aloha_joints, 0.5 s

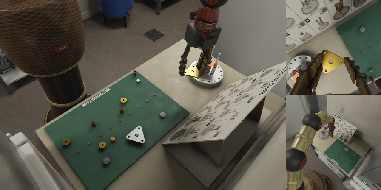R joints -23 40 29 67 0 44 52, 667 270 146, -1 0 -100, -48 -88 1, 58. Torso joints 411. Base. Camera 935 -236 666, -45 44 -78, 68 73 2
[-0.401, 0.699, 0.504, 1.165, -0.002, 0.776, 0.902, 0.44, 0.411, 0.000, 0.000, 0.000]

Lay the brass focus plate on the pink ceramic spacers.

[-0.543, 0.771, 0.424, 1.052, -0.001, 0.898, 1.035, 0.37, 0.411, 0.000, 0.000, 0.000]
